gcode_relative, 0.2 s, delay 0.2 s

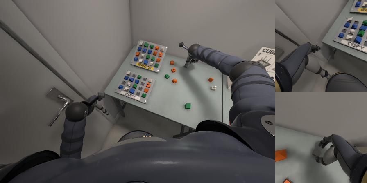R 635 -529 40, 0 0 -100, 54 -84 0, 38, tips 15 20 124, 24 74 125, 7 73 125, -10 41 66, -21 39 59. L 355 154 93, -5 -32 -94, -91 -37 17, 96, tips 15 12 123, 21 -106 124, 4 -106 125, -13 -107 122, -28 -104 102. Base. Camera 114 -11 652, 47 -8 -88, -17 -99 0

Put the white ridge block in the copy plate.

T1 G91 G1 X-0.3 Y0.1 Z-4.5 A0.0 B0.0 C0.0 S22.9
T1 M100 (thumb) 0.0 1.8 0.0
T1 M100 (index) 0.0 -2.6 0.0
T1 M100 (middle) 0.0 -2.6 0.0
